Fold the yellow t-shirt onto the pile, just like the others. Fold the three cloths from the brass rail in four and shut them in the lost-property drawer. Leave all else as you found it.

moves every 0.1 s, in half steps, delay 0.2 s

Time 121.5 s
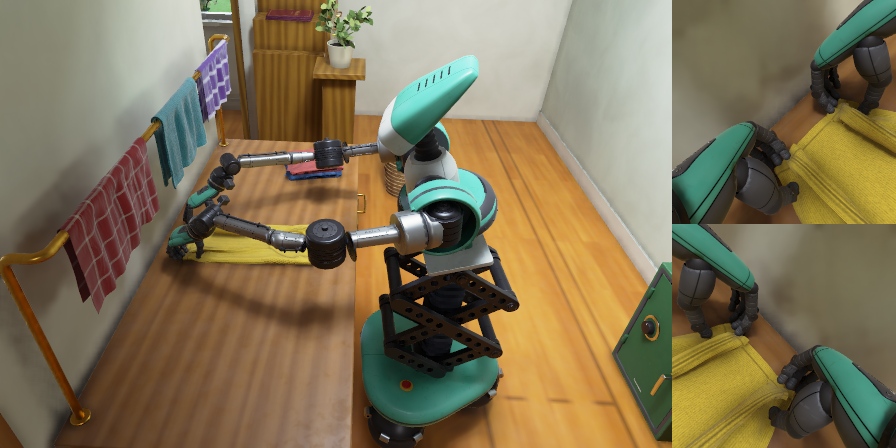C536 R401726559500599484406495467031t515524624i521570626m504570625r487570621l472572609e500686610 L400724525500599515594506466031t515476624i521430625m504430625r487429622l472428609e500675477

Rt501500501 Lt501501501
hold
Ri500499500l500499500 Lr500501500l500501500
Rt500505500i500494500m500495500r500495500l500495500 Lt500496500i500505500m500505500r500505500l500505500
R502506502t500506500 L502510500
R504506502t500506500i500494500m500495500r500495500l500495500 L504510498t500495500i500505500m500505500r500505500l500505500
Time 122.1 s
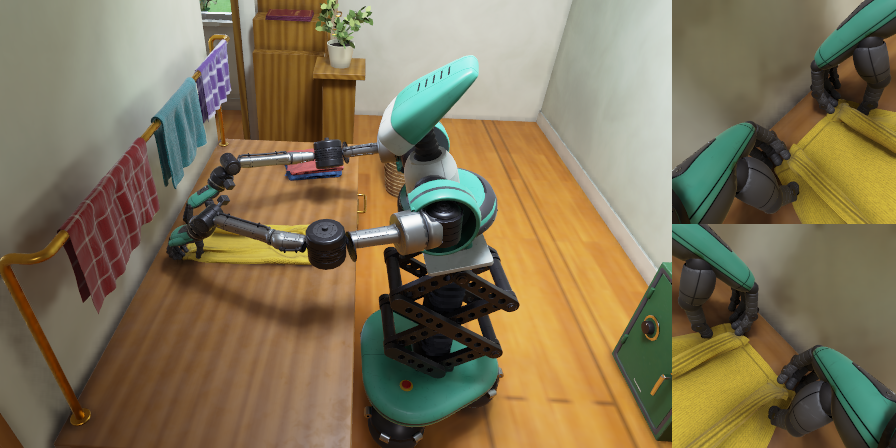C536 R401726559500599484406495467030t515524625i521570626m504570625r487570621l472571609e500686610 L400724525500599516594506466030t515475624i521430625m504430625r487430622l472428609e500675476

R504506502500500500500t500506500i500494500m500495500r500495500l500495500 L506510498t501495500i500505500m500505500r500505500l500505500
R504506502t500505500i500493500m500495500r500495500l500495500 L504510498i500505500m500505500r500505500l500505500
R504506504t500506500i500493500m500495500r500495500l500495500 L504508498t501496500i500505500m500505500r500505500l501505500
R504508504t500506499i500492499m500495500r500495500l500495500 L504508498t501496500i500506500m500505500r500505500l501505500
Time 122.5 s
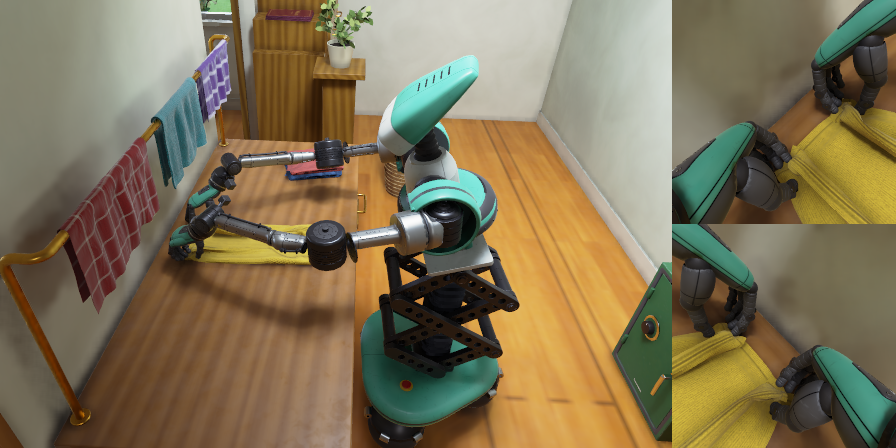C536 R402726559500599484406495467017t515531625i521563626m504563625r487563622l472564609e500687612 L401724525499599515594506466019t514470624i521436626m504437625r487437622l472435609e501675475

R506508504t500507499i500491499m500495500r500495500l500495500e502500512 L504508498t500496500i500506500m500505500r500505500l500505500
Rt500507500i500492499m500494500r500495500l500495500 L504508498t500496500i500506500m500505500r500506500l500505500
R506506504i499497499m500494500r500495500l501495500 L506508498t500495500i500507500m500506500r501506500l500505500
Rt499506499m500493499r500495500l501495500 Lt500495500i500508499m500506500r501506500l500505500
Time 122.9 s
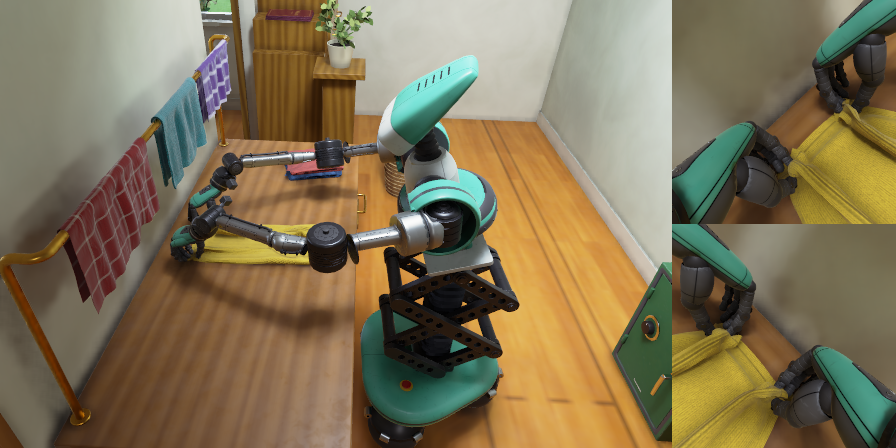C536 R403726559500599484406494467006t516536625i522556627m504557626r487556622l472558609e501687614 L402724525499599516594506466010t515467624i521442626m504442626r487443622l472442609e501675473

Rt499509499m500493499r500495500l500495500 Lt500494500i500509498m500507499r500506500l500505500
Ri500498499m500493499r500494500l500495500 L502510498t500493500i500505499m500507499r500505500l500505500
Rt500510496i500492498m501496498 Lt500495499i499506499m501503499
Rt502522490i499485495m501493495 Lt501483494i498512495m501506497
